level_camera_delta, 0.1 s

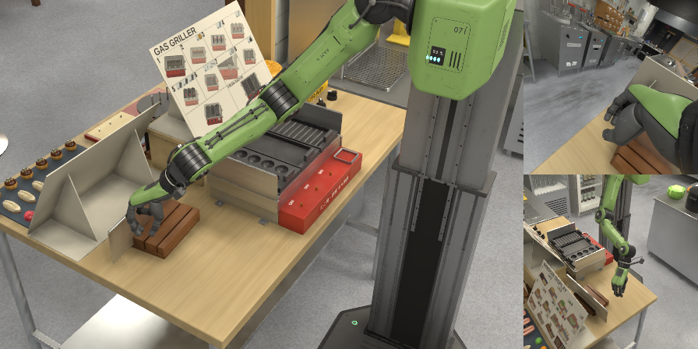R -276 1021 1143, -8 99 -14, -98 -4 22, 15, tips 15 32 124, 24 62 125, 6 62 125, -10 40 65. Base. Camera 2008, 0 60 80, 100 0 0

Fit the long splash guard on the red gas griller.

R500500500500500500499t500500500m500500500r500500500 B500500499
